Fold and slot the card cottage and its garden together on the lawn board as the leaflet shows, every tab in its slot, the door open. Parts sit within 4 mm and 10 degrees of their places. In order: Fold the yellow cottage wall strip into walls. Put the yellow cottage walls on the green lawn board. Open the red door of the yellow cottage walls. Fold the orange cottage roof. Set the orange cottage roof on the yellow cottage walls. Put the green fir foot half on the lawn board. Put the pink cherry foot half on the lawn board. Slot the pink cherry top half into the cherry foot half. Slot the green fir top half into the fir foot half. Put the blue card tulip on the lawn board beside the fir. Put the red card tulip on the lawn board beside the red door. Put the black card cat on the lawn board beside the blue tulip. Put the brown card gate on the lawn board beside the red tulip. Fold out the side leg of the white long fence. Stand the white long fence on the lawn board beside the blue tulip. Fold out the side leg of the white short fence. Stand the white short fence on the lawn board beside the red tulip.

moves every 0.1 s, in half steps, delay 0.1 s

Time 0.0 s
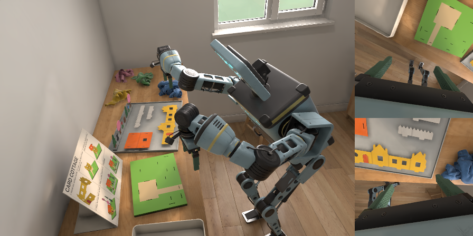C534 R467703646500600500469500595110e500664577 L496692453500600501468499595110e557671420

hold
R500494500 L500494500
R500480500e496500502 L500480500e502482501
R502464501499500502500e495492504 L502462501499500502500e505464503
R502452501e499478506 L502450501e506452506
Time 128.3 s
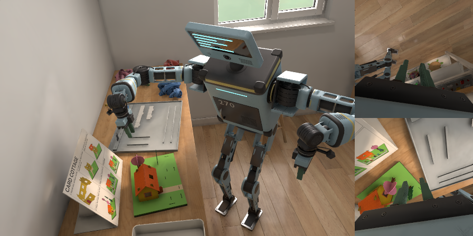C534 R418716539515599501527495596030e434666608 L609723448500600500440500420030e681671474

R484496617504544505500
R484504617504544505500
R484510617502546504500
R486514618502546504500
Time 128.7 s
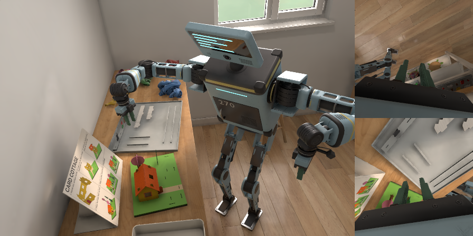C534 R415716565511599499558494581030e438667632 L609723448500600500440500420030e681671474

R485518620502544504500
R484518617502544504500
R484518617502544504500
R484518617501546503500e557516571
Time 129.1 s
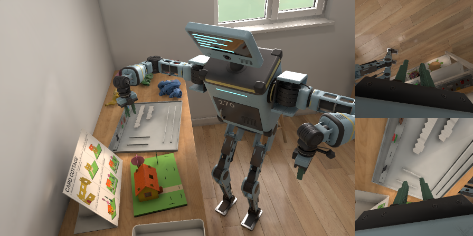C534 R411720595507600497585496553030e453671657 L609723448500600500440500420030e681671474

R484518617501546503500e558516562
R484516617502544504500e560516556
R484518617502544504500e556512546
R486518614502544504500e551510539
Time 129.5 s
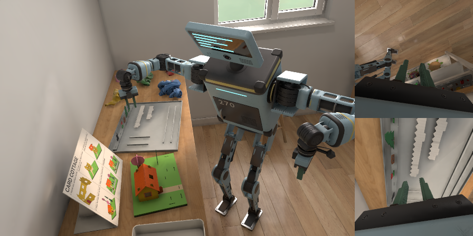C534 R408723617504600496597497525030e463673668 L609723448500600500440500420030e681671474

R485516608502542504500e545506533
R488512587502534504500e537504523 Le500498500
R492510563502524504500
R497506536502512501500
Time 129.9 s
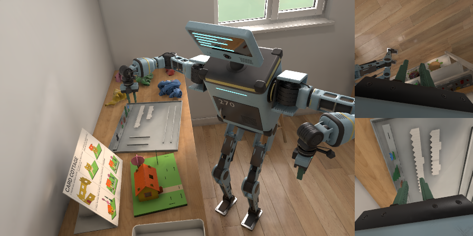C534 R405727639500600496600499496030e473675675 L609723448500600500440500420030e681670474

R497498512
R499502502
R500502500500500500500
R500500500
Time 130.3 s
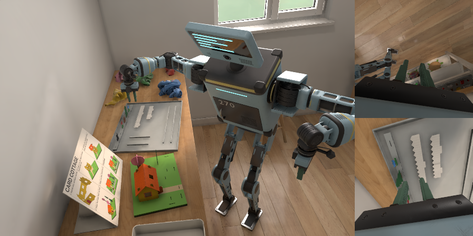C534 R405727642500600497600500493030e474675676 L609723448500600500440500420030e681671474

hold
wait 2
R473504502
R447506505
R436512505
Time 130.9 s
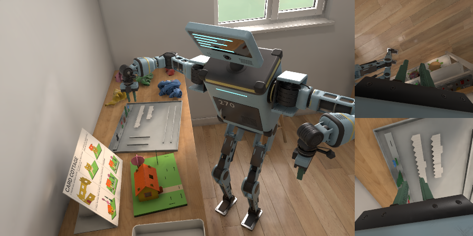C534 R401727642500600496600500493030e470674673 L609723448500600500440500420030e681671474

R439520504
R460534504502502501500
R482546503e486506489
R493552503e493508496
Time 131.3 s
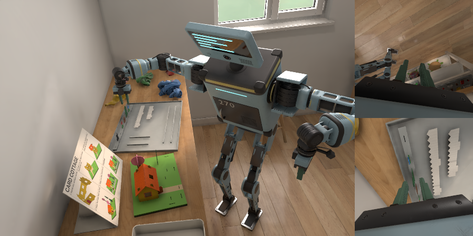C534 R391732643500600497600500492030e464673668 L609723448500600500440500420030e681671474

R497554501e495506497
R500548500e494502499
R500538500e497502498
R500518500e498502499
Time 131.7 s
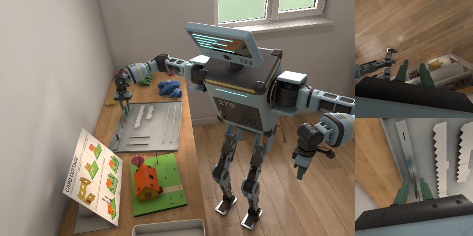C534 R390743643500600497600500492030e462675667 L609723448500600500440500420030e681671474

hold
hold
hold
R500500500500500500470
hold
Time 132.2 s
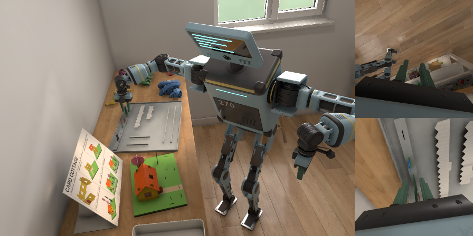C534 R390745643500600497600500492030e462675667 L609723448500600500440500420030e681671474

hold
hold
hold
hold
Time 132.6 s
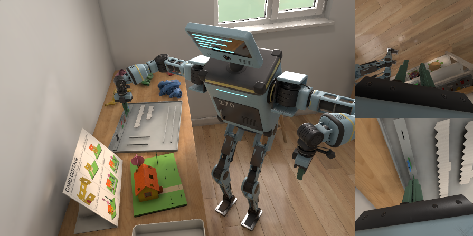C534 R390745643500600497600500492001e462675667 L609723448500600500440500420030e681671474

R498498499
R498494499
R498492499500498500500
R498492499499494502500
